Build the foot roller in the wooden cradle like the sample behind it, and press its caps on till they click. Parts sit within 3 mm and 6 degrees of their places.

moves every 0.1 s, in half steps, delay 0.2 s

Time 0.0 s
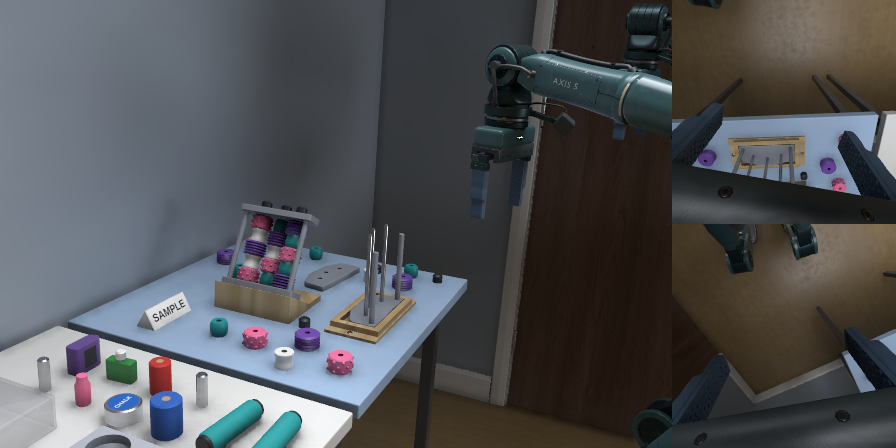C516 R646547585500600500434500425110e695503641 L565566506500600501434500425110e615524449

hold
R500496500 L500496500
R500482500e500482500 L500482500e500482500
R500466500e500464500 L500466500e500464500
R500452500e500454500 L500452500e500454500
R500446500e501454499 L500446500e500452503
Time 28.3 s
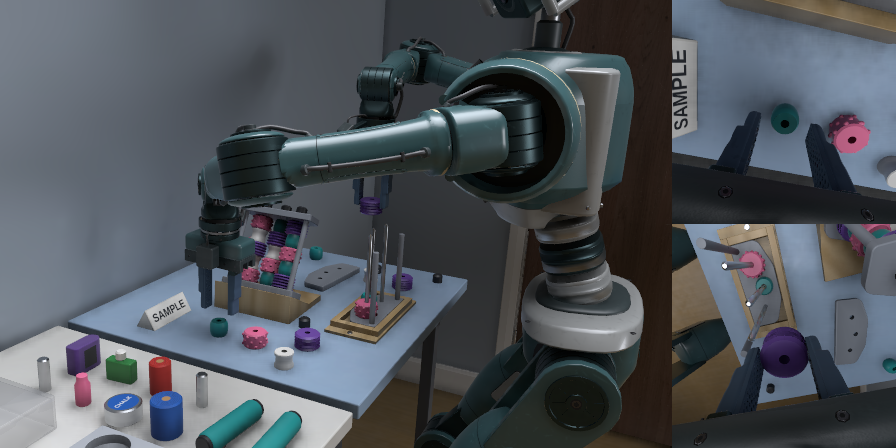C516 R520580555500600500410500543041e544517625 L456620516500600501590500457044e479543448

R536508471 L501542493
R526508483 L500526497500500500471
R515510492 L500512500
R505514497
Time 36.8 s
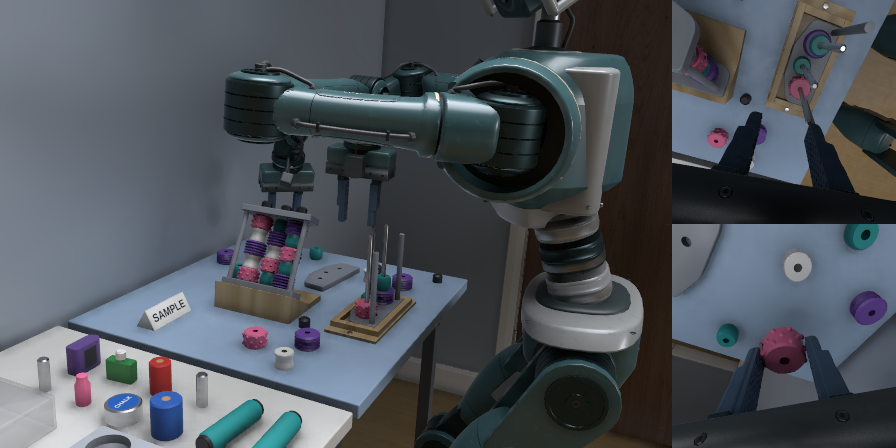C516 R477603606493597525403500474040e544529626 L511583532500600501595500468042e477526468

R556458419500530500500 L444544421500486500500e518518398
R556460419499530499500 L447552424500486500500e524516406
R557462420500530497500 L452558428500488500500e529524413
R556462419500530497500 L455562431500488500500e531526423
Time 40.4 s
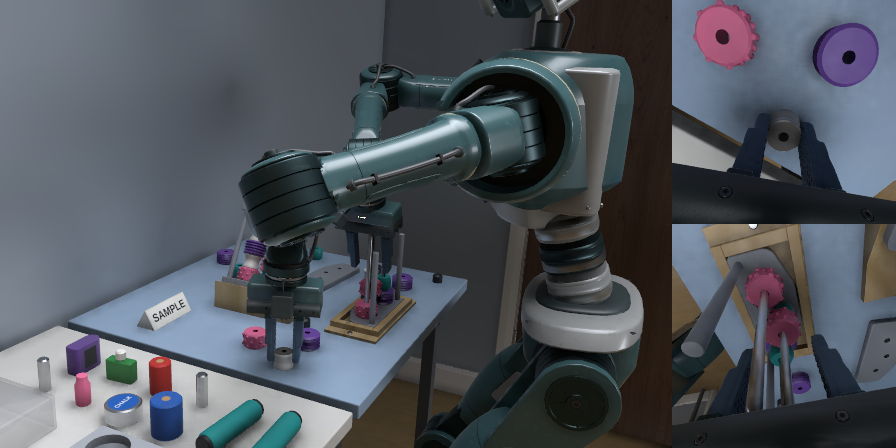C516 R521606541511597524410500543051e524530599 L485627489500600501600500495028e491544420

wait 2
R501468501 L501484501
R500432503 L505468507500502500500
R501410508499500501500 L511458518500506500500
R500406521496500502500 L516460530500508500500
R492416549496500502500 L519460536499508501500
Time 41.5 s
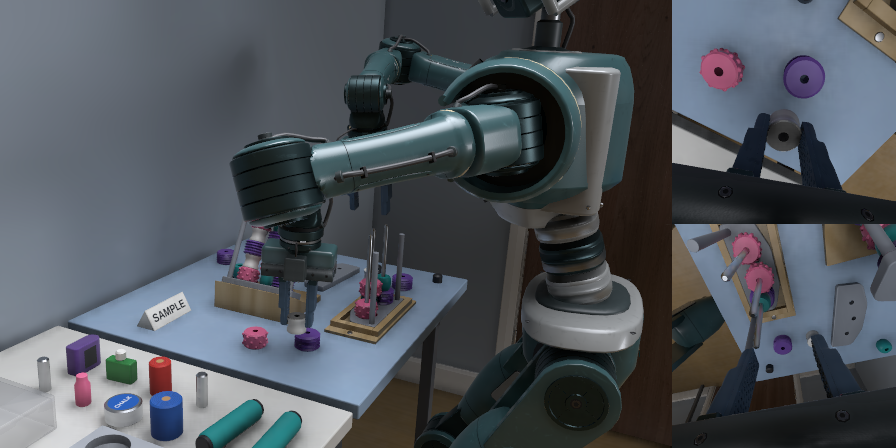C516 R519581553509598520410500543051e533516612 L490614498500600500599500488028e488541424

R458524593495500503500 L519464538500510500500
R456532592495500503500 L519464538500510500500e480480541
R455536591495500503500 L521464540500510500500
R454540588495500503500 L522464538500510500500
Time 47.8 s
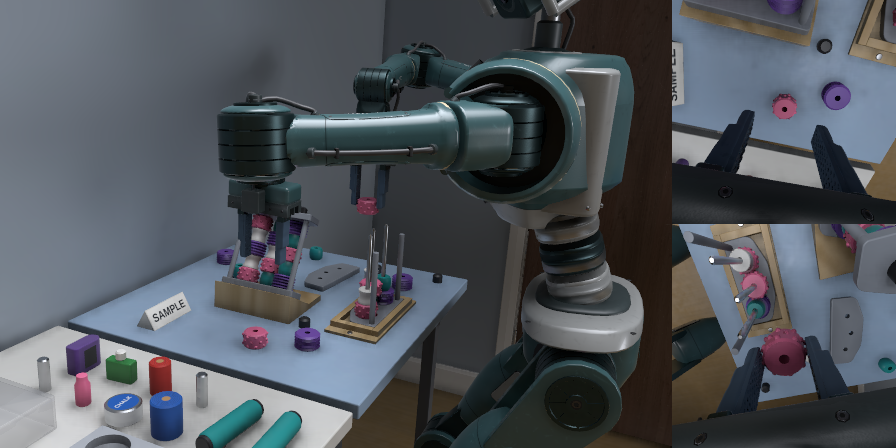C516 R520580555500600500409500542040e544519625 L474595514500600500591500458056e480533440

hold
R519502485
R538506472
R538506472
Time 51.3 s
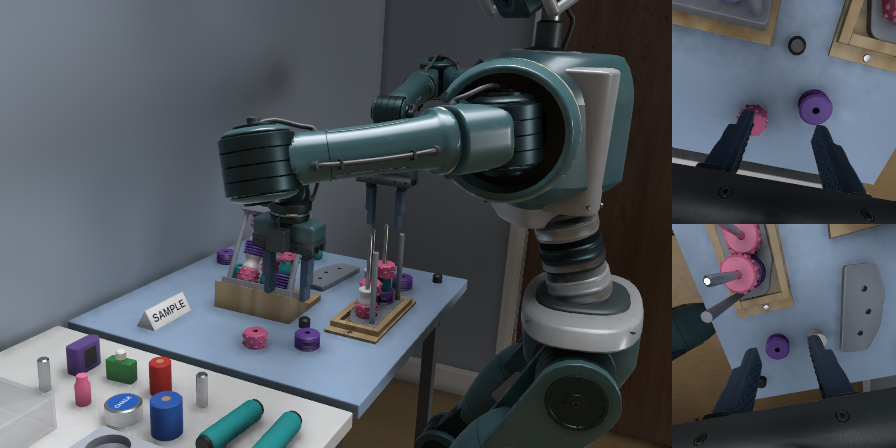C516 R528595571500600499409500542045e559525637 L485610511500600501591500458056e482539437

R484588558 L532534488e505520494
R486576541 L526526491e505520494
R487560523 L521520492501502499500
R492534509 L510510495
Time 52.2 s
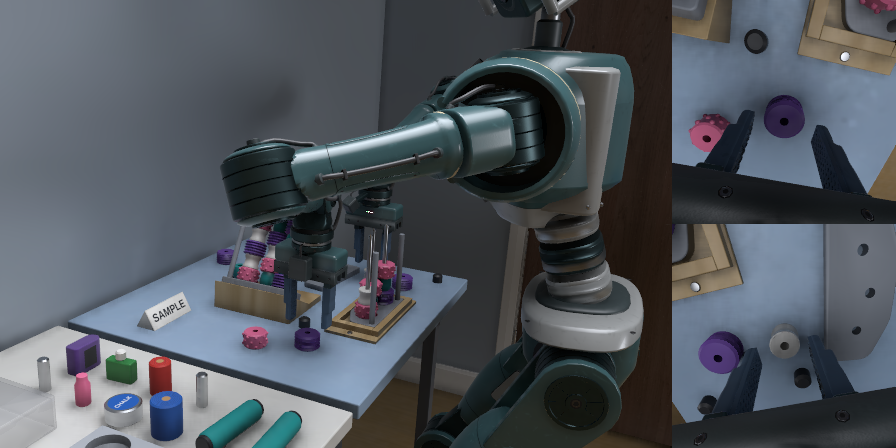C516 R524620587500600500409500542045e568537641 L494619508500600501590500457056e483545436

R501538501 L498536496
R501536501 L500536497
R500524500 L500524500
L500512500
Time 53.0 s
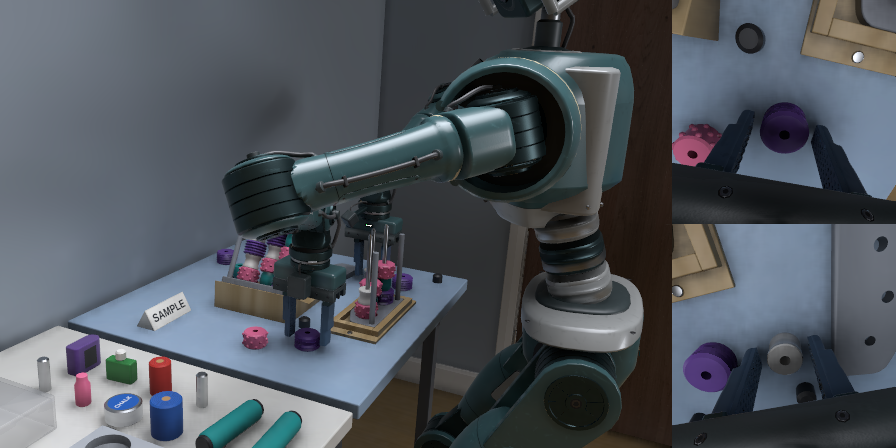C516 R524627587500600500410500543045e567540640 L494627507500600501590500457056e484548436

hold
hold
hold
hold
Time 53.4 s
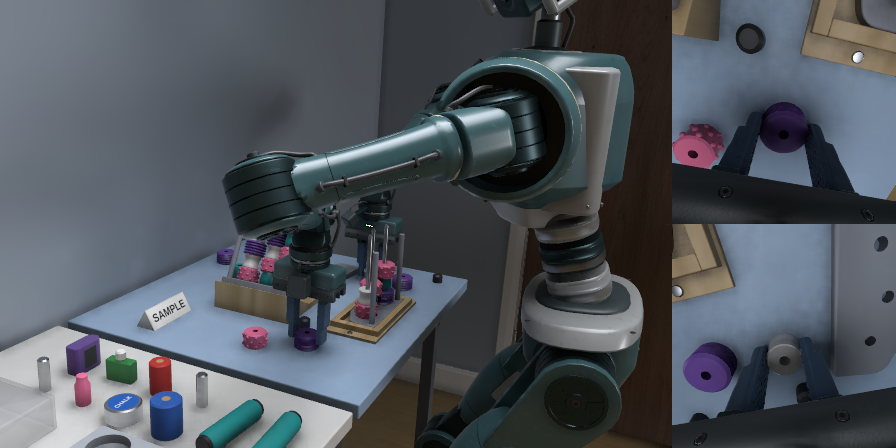C516 R524627587500600500410500543029e567540640 L493627507500600501590500457041e484548436

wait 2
R496472486 L489472501
R492444469 L475440504
R487424448 L458420511
R482420436e447468475 L447416517499500501500
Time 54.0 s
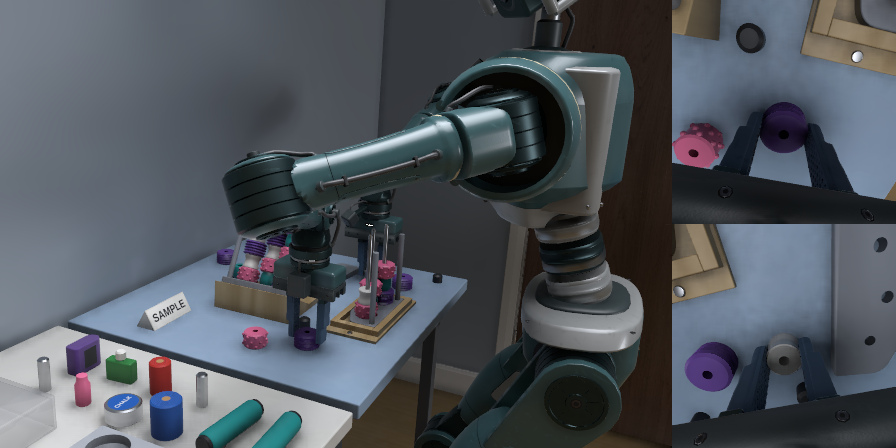C516 R524625586500600500410500543028e567540640 L493625507500600501590500457041e484547436

R480416429e440460471 L440412522
R481416427 L440416522e490456515
R483418426 L449430516
R481418425 L460448512
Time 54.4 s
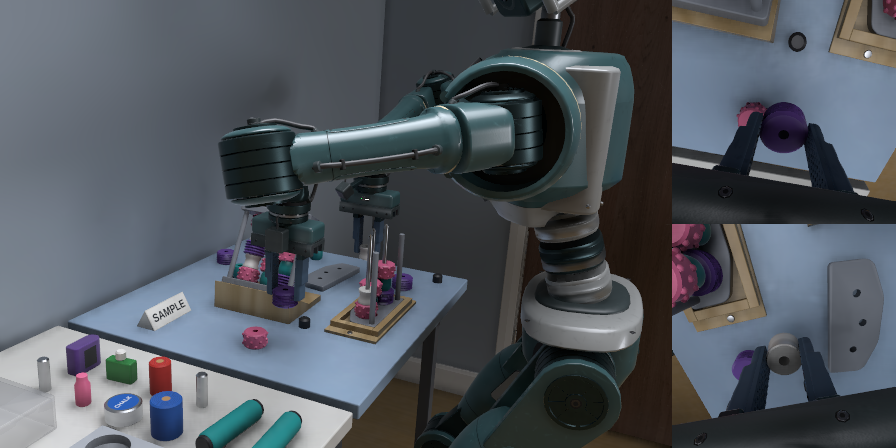C516 R520608574500600500410500543028e557533636 L482607511500600501590500457041e482538437

R482422423 L476474506
R484424424
R489438434
R491456450
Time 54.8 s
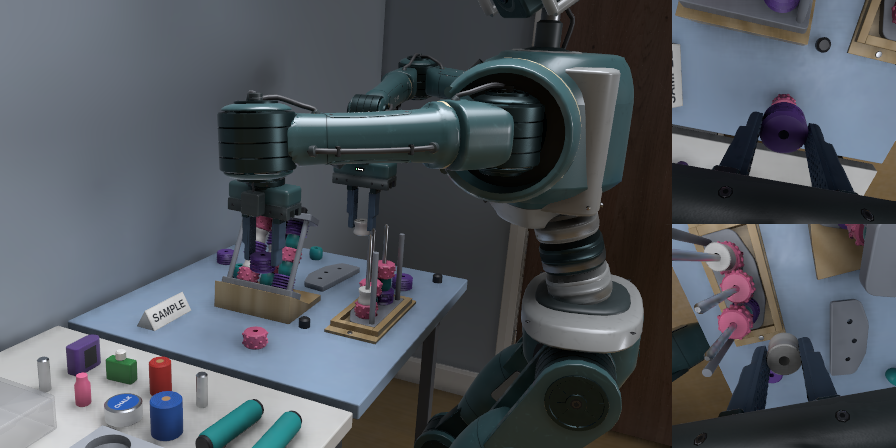C516 R516591558500600500410500543028e544524626 L474595514500600501590500457041e481533439

R495478472
R498494490
hold
hold
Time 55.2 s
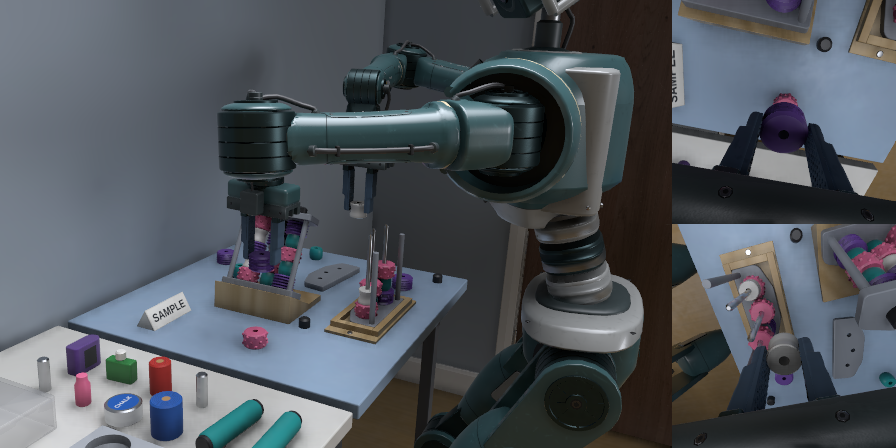C516 R514581547500600500410500543028e537519618 L474595514500600501590500457041e481533439

R520504486
R538506472
R538508472
R526508483
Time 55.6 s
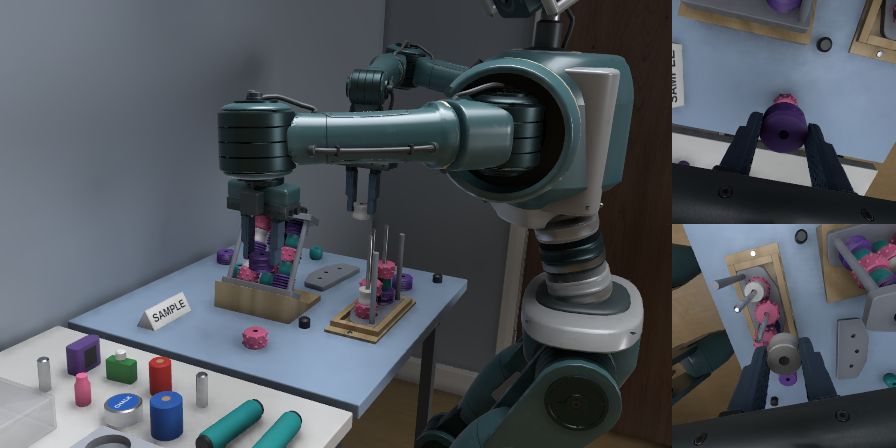C516 R516581545500600500410500543028e536519617 L474595514500600501590500457041e481533439

R512510492
R503514497
R500518500
R500522500
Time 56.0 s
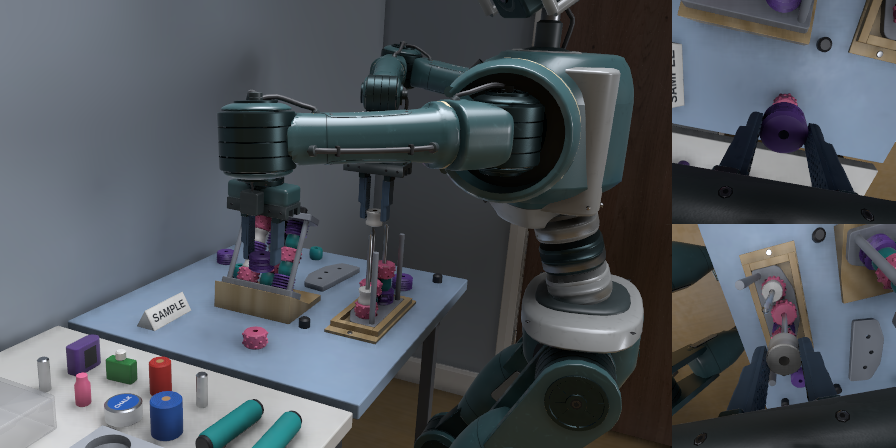C516 R521584541500600500410500543028e534520615 L474595514500600501590500457041e481533439

R500534500
R500546500
R500558500
R499566499
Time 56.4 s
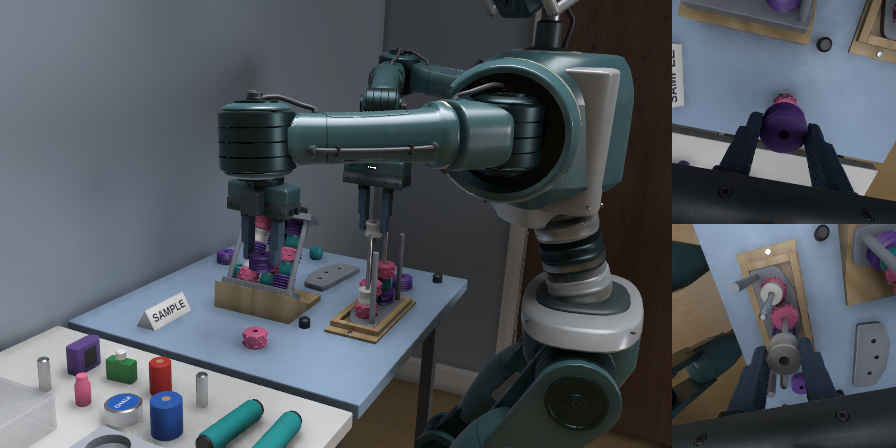C516 R521589541500600500410500543028e534522615 L474595514500600501590500457041e481533439

R499562499
R500552500e496522496
R500540500
R500528500500500500511
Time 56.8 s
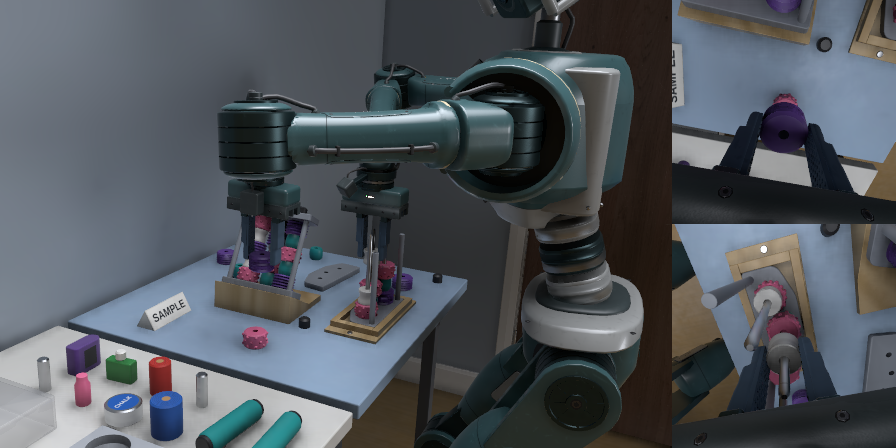C516 R521602541500600500410500543028e532530614 L474595514500600501590500457041e481533439

R500514500
R500506500
hold
hold
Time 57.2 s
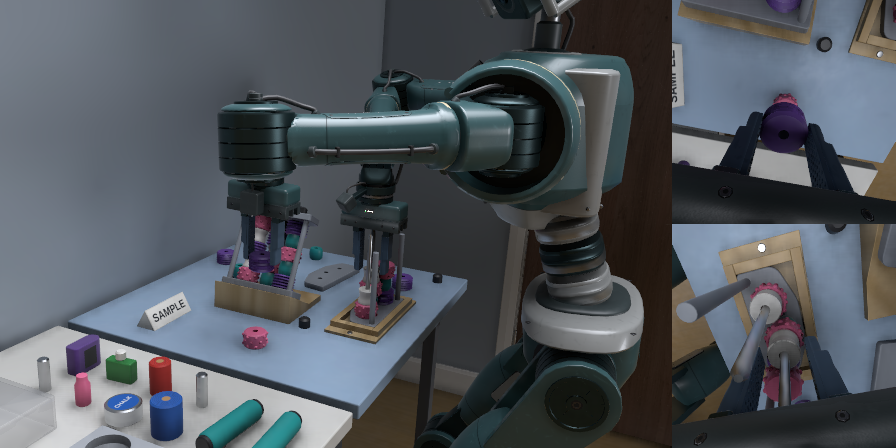C516 R521608541500600500410500543039e532533613 L474595514500600501590500457041e481533439

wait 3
R500464500 L500482500
R500428500 L500462500
R504404501500504500500 L500448500
R506398508500510500500 L503444500497500500500
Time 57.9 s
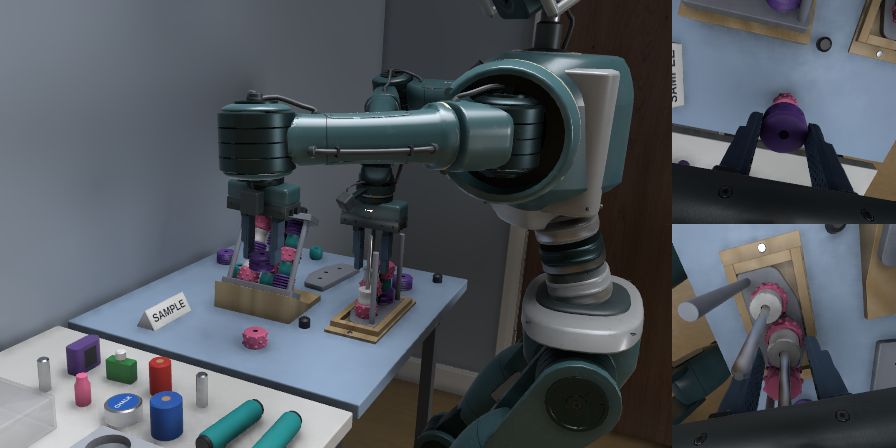C516 R521605541500600500410500543039e532532613 L474594514500600501590500457041e481532439

R500414540500516500500 L508442499
R490442571500522500500 L520444499
R472480590500526500500 L533454502
R453512592501530499503 L546466506
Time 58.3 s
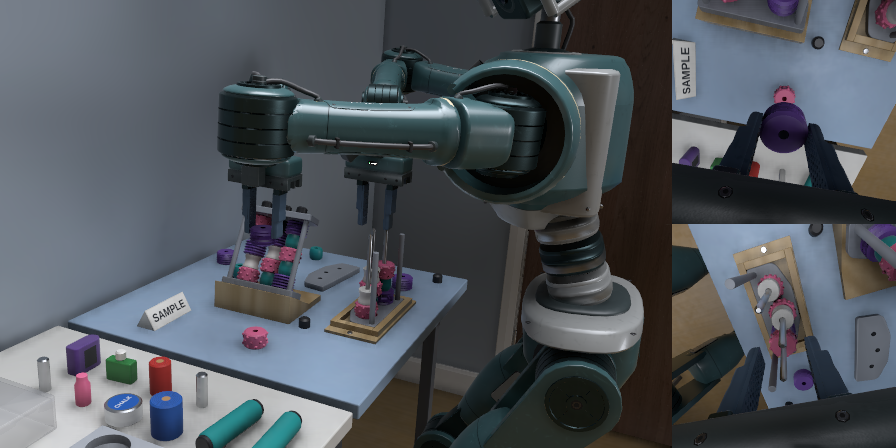C516 R521583547500600500414500551039e540520622 L475581514500600500590500456041e481526439

R439532590501532499500e544516541 L552480511e498478511
R433540585500532500500e531518528 L555490516e495484517
R428544578500532500500e516520515 L554498524
R425548573500532500500 L553504528
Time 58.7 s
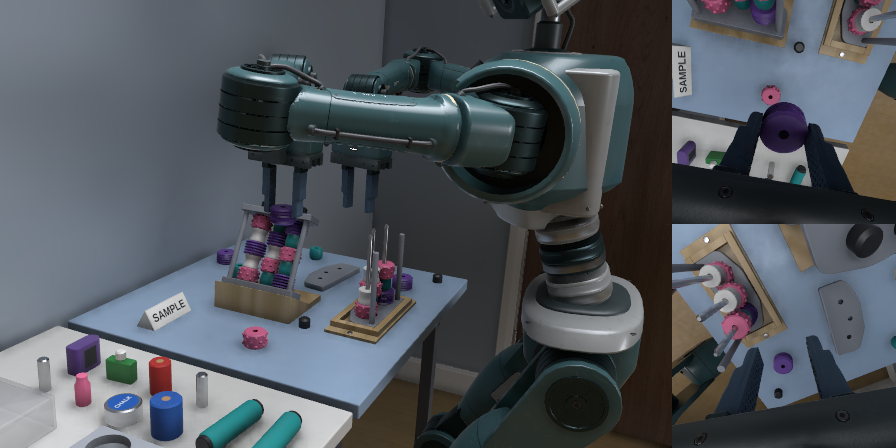C516 R513585564500600500425501567042e548522630 L483574515500600500590500456041e481523440

R422552567501532501500 L550506531
R422556562501532501500 L547508534
R420558555501532501500 L545512537
R417562549500532503500 L543516538500498500500
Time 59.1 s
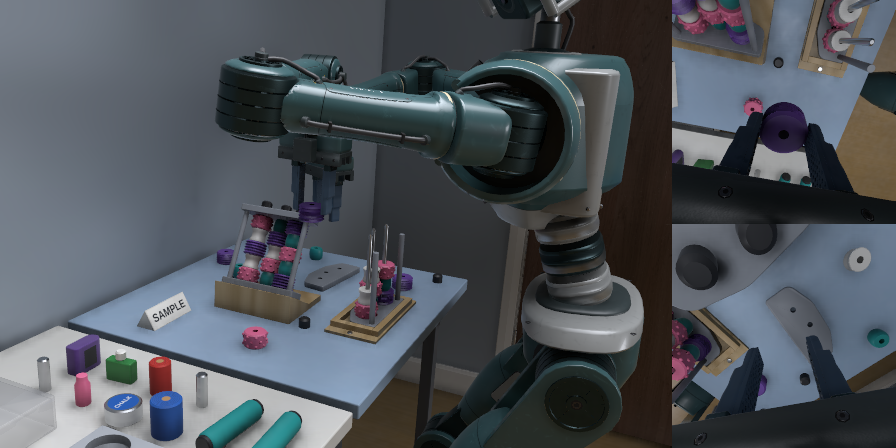C516 R497595580501600500443501582042e550527632 L495574521500600500590500456041e479522447

R418568542499530501500 L541516541
R423570533500528500500 L539516540
R439566518501526501500 L532516533
R459554504500522503500 L523516523
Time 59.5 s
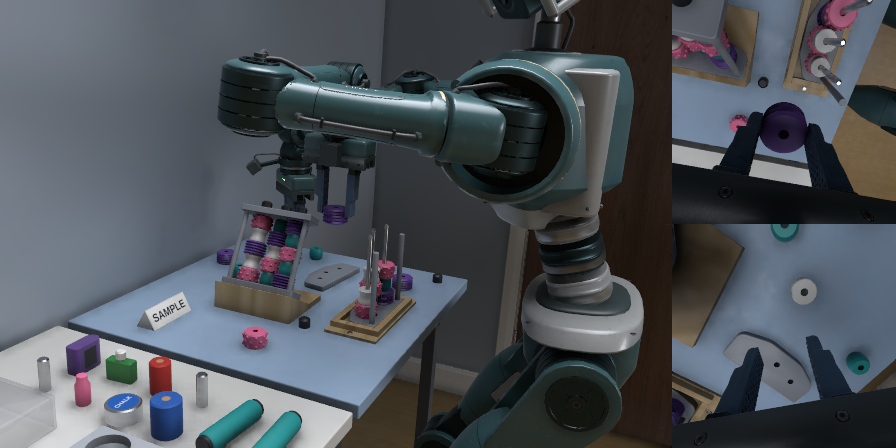C516 R480609592501600500464501593042e544535627 L504577529500600500590500457041e478523459

R480532496500512503500 L513510512
L504504504503500500500
hold
R499500499500500500500
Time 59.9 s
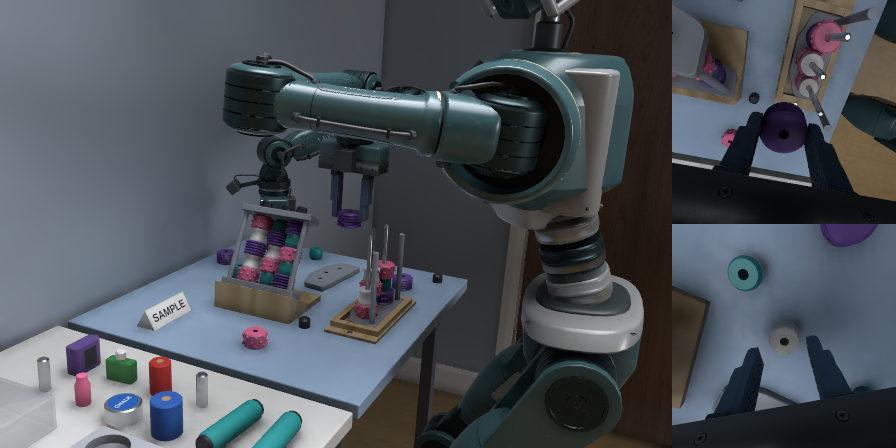C516 R471620595500600500479500598042e538542620 L510580534500600500590500457041e478524467

hold
hold
R500520500 L527500494
R501538501 L550502491
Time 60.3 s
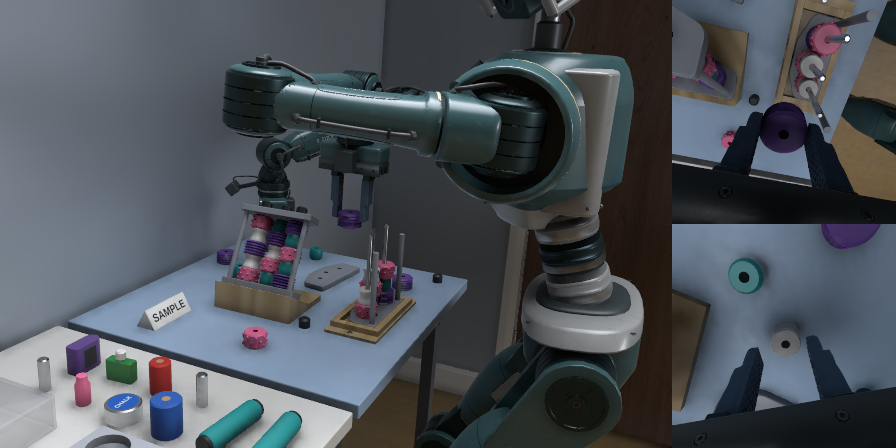C516 R471620595500600500479500598042e538542619 L510580534500600501590500457041e478524466

R501538501 L549504493e503490521
R500524500500500500473 L531506495
R499512501 L514508496
L504512498
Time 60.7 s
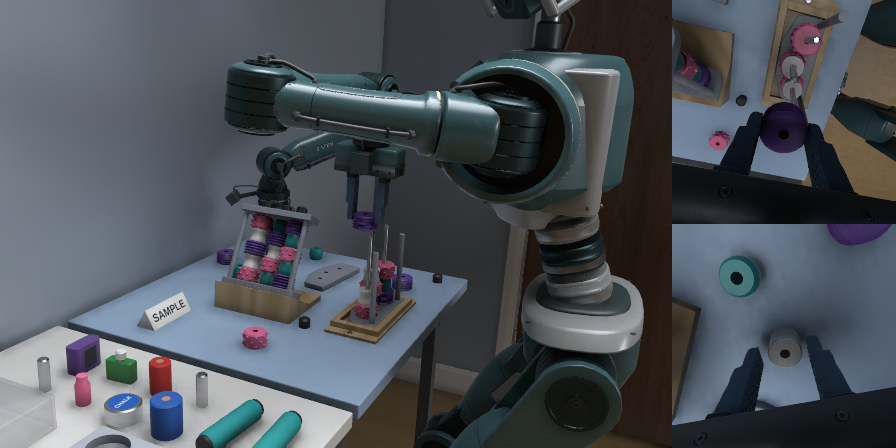C516 R471626595500600500479500598042e537545618 L518581533500600501590500457041e478523470

L503518500
L500524500
L500534500
L500544500
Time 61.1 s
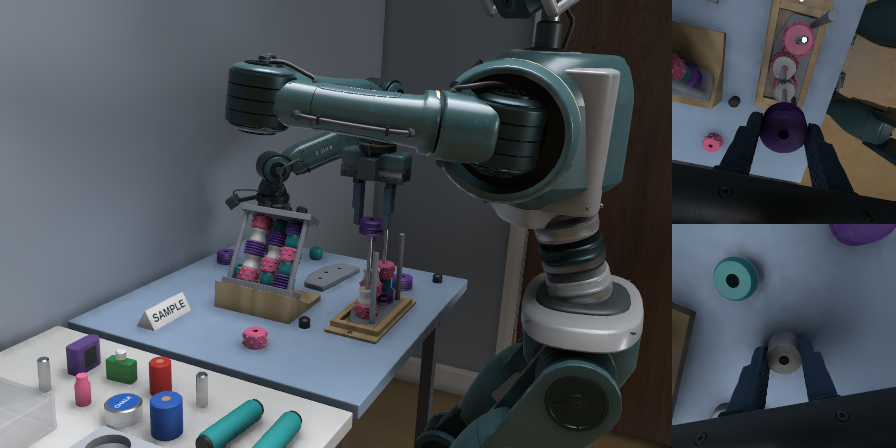C516 R471627595500600500479500598029e537546618 L519583533500600501591500458041e478524470

L500560500
L500568500
L500564500
L500552500
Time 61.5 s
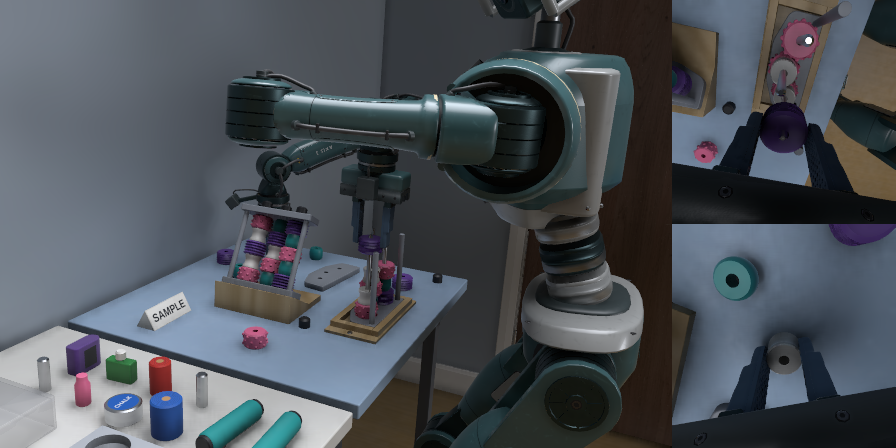C516 R471627595500600500479500598029e537546618 L519593533500600501591500458041e478530471

L500540500
L500530500500502500510
L500516500
hold
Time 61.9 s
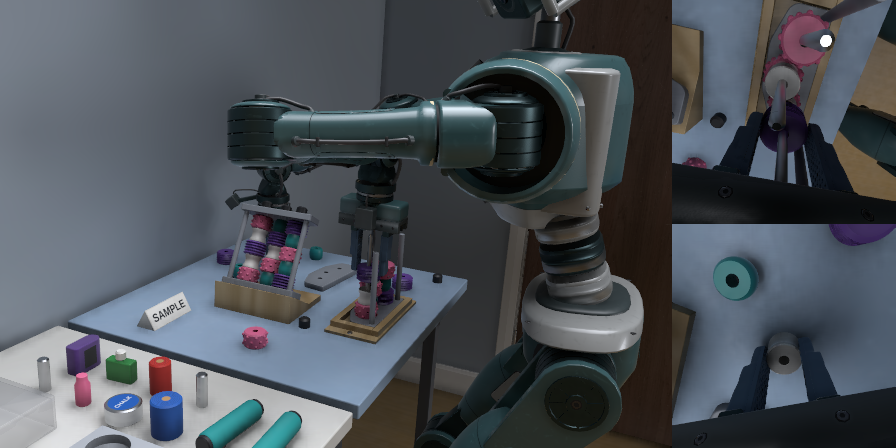C516 R471627595500600500479500598029e537546618 L519605532500600500591500458041e478537471

hold
hold
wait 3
R501468499 L500478500
R503436500500496500500 L500454500
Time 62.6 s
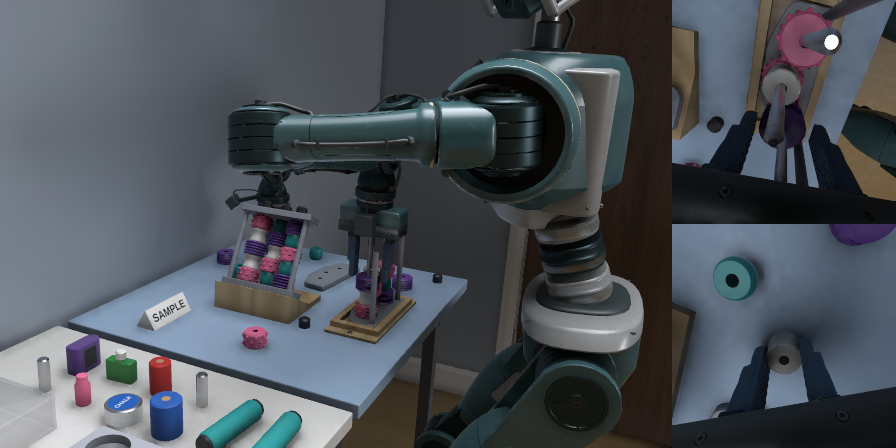C516 R471627595500600500479500598029e537546618 L519607532500600500590500457051e478538471

R514412505500490500500 L500438500
R530406505500484500500 L500432497
R538402502500478500500e531442538 L494432489
R546404496500476500500 L484440478500498500503
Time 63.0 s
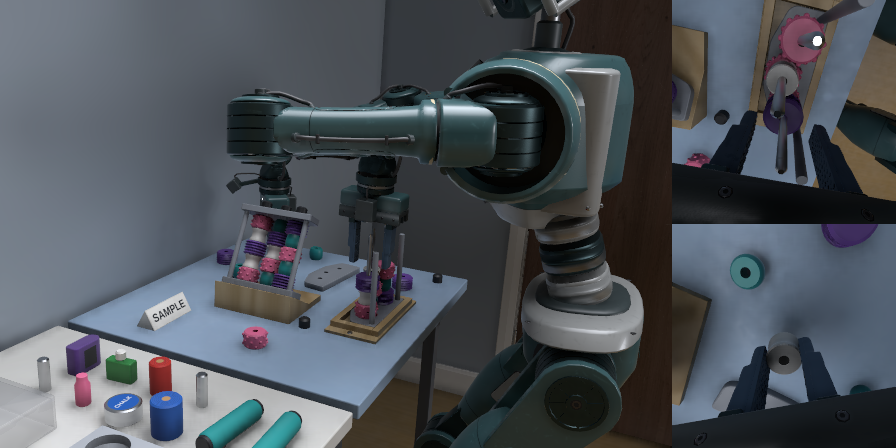C516 R473613595500600500474500597029e541537624 L519597533500600501590500457051e478531470

R552410487500476500500 L464462471
R555414480500476497500 L447484469
R559420469500474497500 L434500471
R563428459500474500500 L430506476
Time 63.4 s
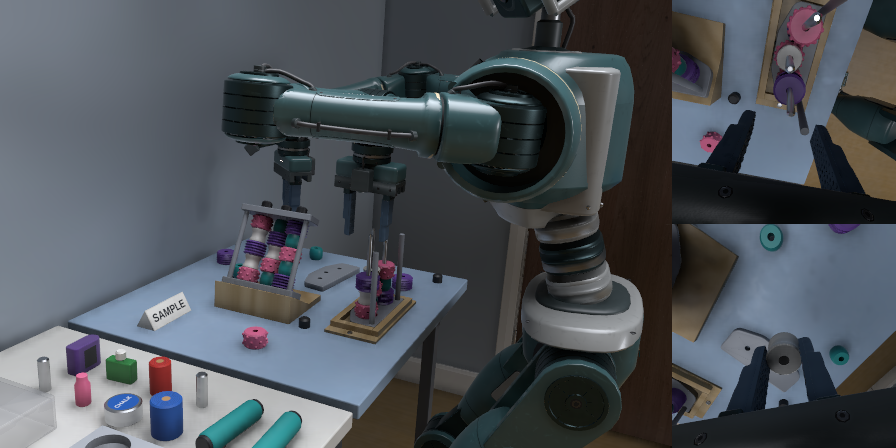C516 R482595594499600500460499592029e547528629 L515587529500600501590500457054e477527464

R565438448500472500500 L431510482
R564444439500472497500 L428510487500502500503
R564456431500472497500e498470493 L427510492
R563466422499472499500 L426508496
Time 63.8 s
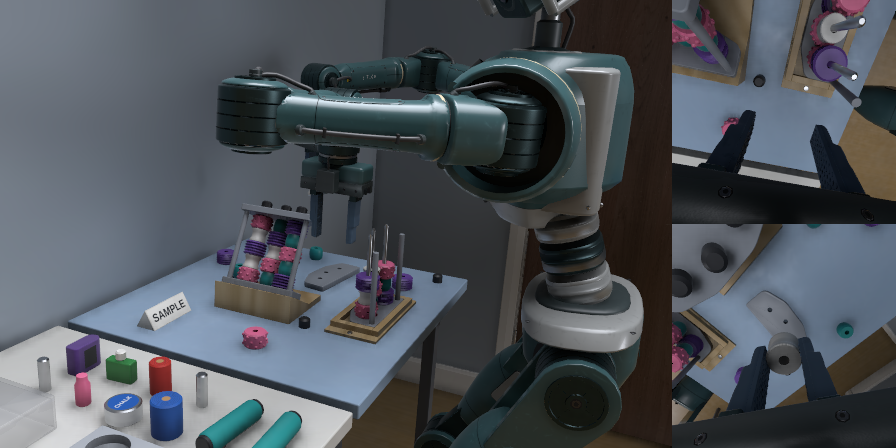C516 R496578584499600500440499580029e553520633 L499588523500600501590500457055e478528450

R559476416499474499500 L426506502499500501500
R553486410500474500500 L425504509
R545500407500474500500 L427504516e498496511
R535510403499474499500e444492445 L431504524e494496524
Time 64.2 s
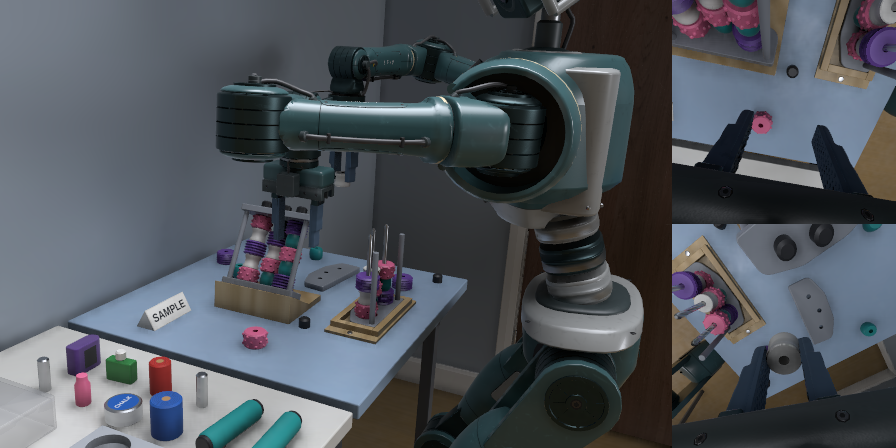C516 R508572569500600500427500569029e551516631 L485589522501600501590500457057e478529448

R521524404499476499500 L439506536
R504536408500478500500 L449512543
R488542428500480500500 L471522541
R479534452499482499500 L488524535
